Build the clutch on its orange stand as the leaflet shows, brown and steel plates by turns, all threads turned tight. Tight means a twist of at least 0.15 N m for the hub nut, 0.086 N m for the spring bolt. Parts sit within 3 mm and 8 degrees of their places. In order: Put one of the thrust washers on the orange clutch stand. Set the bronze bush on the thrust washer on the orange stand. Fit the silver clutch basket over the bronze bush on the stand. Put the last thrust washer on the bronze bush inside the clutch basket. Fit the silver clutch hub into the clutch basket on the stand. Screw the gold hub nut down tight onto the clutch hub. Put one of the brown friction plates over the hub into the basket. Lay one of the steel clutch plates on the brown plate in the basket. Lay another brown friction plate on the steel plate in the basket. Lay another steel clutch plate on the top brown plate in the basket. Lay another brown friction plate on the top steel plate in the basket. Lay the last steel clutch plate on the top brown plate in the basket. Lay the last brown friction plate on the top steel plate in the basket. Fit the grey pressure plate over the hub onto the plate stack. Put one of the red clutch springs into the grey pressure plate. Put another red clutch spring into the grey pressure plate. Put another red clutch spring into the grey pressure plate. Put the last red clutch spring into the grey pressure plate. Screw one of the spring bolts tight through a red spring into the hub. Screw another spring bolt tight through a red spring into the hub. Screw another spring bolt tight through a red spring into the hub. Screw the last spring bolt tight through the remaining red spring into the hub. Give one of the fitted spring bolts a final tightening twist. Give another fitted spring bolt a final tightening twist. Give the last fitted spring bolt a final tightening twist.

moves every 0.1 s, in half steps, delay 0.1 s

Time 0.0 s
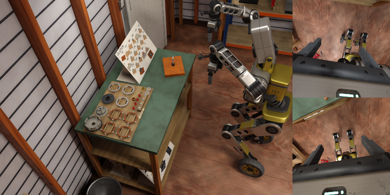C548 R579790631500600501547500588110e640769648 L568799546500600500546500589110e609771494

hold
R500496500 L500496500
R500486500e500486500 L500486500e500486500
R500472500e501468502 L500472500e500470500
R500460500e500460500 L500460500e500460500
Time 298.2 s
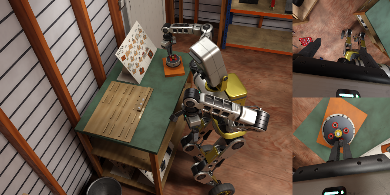C548 R509848663506599490427498432011e571787640 L522766433500600500476500597110e588739421

R500500500
hold
hold
hold
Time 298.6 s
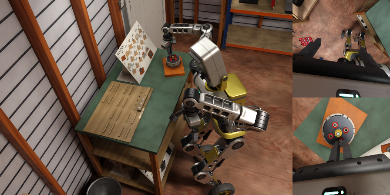C548 R509848663507599489427498432011e571787640 L522766433500600500476500597110e588739421

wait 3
R500502500
hold
R498502501
R497502502498500501500
R498504501
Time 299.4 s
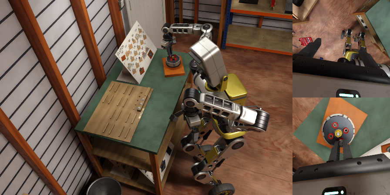C548 R508848663506599489427497432011e571787640 L522766433500600500476500597110e588739421

hold
R500508500
R500514500
R500500500
hold
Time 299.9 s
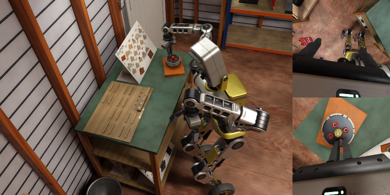C548 R508848663506599489427497432011e571787640 L522766433500600500476500597110e588739421

hold
hold
hold
hold
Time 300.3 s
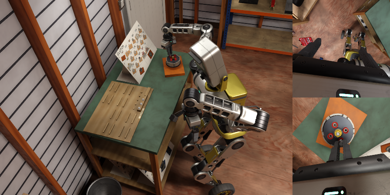C548 R508848663506599489427497432011e571787640 L522766433500600500476500597110e588739421

hold
R500498500
R502496499
R502498499
R500506500
R500512500
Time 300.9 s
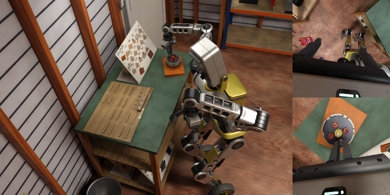C548 R509848663506599489427497432011e571787640 L522766433500600500476500597110e588739421

R500512500
R500500500
hold
hold
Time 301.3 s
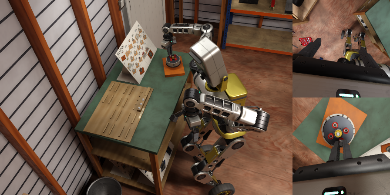C548 R509848663506599489427497432011e571787640 L522766433500600500476500597110e588739421

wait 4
R500502500
R497502499
hold
hold
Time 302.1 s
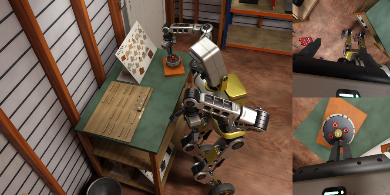C548 R509848663506599489427497432011e571787640 L522766433500600500476500597110e588739421

hold
R500506500501500502500
R500510500
R500514500
R500500500
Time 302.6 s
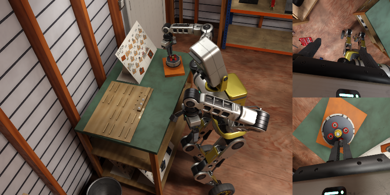C548 R509848663505599489427497432011e571787640 L522766433500600500476500597110e588739421

hold
hold
hold
hold
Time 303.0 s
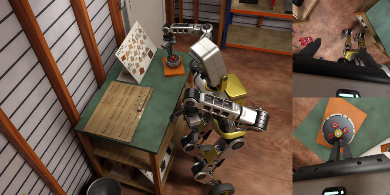C548 R509848663506599489427497432011e571787640 L522766433500600500476500597110e588739421

hold
R500502500
R500504500
hold
R500506500
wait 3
R500504500
R502504499
R501506497
R499506498
